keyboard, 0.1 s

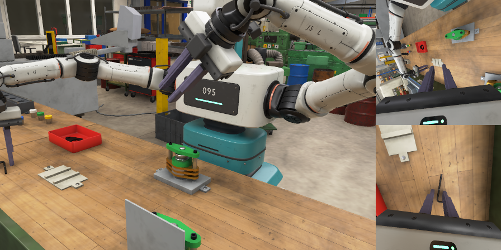R -552 406 816, 0 100 -1, -83 0 -56, 27. L -36 132 631, -55 71 43, 56 70 -44, 26. Base. Camera 418, 1 32 95, 100 -2 0

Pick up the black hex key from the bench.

R> x27
